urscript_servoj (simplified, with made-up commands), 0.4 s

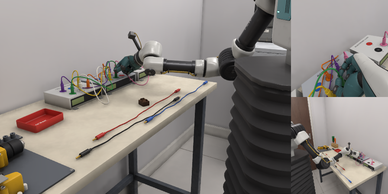R joints 13 26 81 -18 -46 118, 575 -496 71, 80 7 -60, 9 -100 0, 0, tips 19 35 106, 20 52 106, 6 44 64, -10 41 58, -21 41 52. Torso joints 362. Base. Camera 377 740 390, 4 -94 -33, -100 -4 -1
servoj([0.2255, 0.4539, 1.4071, -0.3163, -0.7942, 2.0536])
rq_move(255)
set_thumb([0.019, 0.035, 0.106])
set_index([0.020, 0.052, 0.106])
set_middle([0.006, 0.044, 0.064])
set_ring([-0.010, 0.041, 0.058])
set_little([-0.021, 0.041, 0.052])
set_torso([0.362])
set_base([0.000, 0.000, 0.0000])

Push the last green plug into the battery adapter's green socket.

servoj([0.2153, 0.4518, 1.4113, -0.3260, -0.7879, 2.0648])
set_thumb([0.018, 0.040, 0.103])
set_index([0.021, 0.047, 0.105])
set_ring([-0.011, 0.042, 0.057])
set_base([0.000, 0.000, -0.0002])
